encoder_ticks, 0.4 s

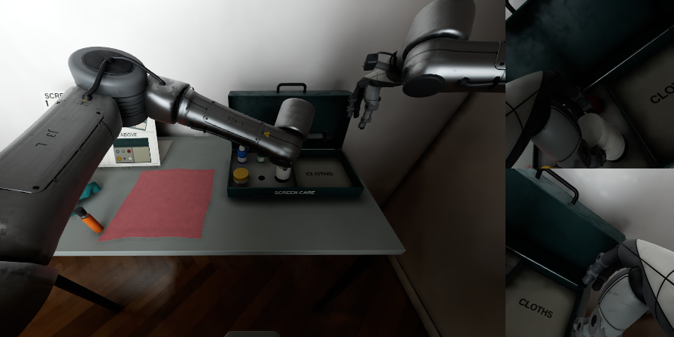R joints 102 84 -87 125 76 -70 72, 621 -298 278, 0 0 -100, 100 -9 0, 49, tips 13 18 134, 26 83 135, 7 83 135, -11 43 71. L joints 101 27 -93 107 60 -77 109, 621 -111 123, 0 0 -100, -100 0 0, 42, tips 13 -19 134, 26 -77 136, 7 -78 135, -11 -46 60. Torso joints 668. Base. Head 0 42. Camera 139 -3 523, 74 0 -67, 0 -100 0
3214,3008,1055,3470,2909,1254,2872,49,13,18,134,26,83,135,7,83,135,-11,43,71,3202,2350,986,3264,2733,1174,3291,42,13,-19,134,26,-77,136,7,-78,135,-11,-46,60,668,0,0,2048,2048,2526

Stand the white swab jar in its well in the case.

3214,3008,1055,3469,2909,1254,2872,49,13,18,134,26,82,135,7,82,135,-11,44,70,3187,2342,977,3260,2715,1177,3298,27,14,-34,131,25,-69,134,7,-71,133,-11,-46,61,668,0,0,2048,2048,2524
